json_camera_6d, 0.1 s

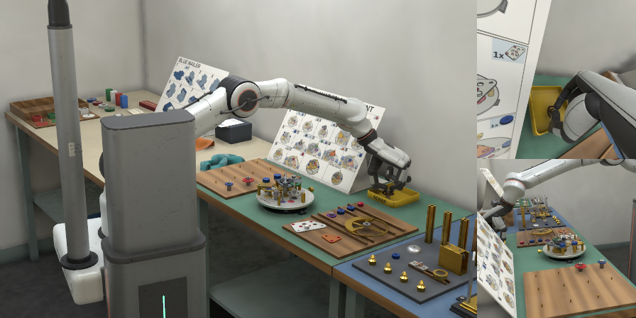R 475 105 2216, 1 94 33, 100 3 -9, 0, tips 24 51 155, 26 77 157, 10 64 89, -14 61 79, -32 60 72. Base. Camera 872, 0 -94 -34
{"arm": {"position": [0.475, 0.105, 2.216], "rotation": [0.091, -0.334, 0.938, 0.996, 0.025, -0.088], "gripper": 0.000, "thumb": [0.024, 0.051, 0.155], "index": [0.026, 0.077, 0.157], "middle": [0.010, 0.064, 0.089], "ring": [-0.014, 0.061, 0.079], "little": [-0.032, 0.060, 0.072]}, "base": [0.000, 0.000, 0.000]}

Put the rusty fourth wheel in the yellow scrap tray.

{"arm": {"position": [0.475, 0.106, 2.216], "rotation": [0.091, -0.333, 0.938, 0.996, 0.026, -0.088], "gripper": 0.002, "thumb": [0.024, 0.048, 0.155], "index": [0.026, 0.080, 0.157], "middle": [0.010, 0.064, 0.089], "ring": [-0.014, 0.061, 0.079], "little": [-0.031, 0.060, 0.072]}, "base": [0.000, 0.000, 0.000]}
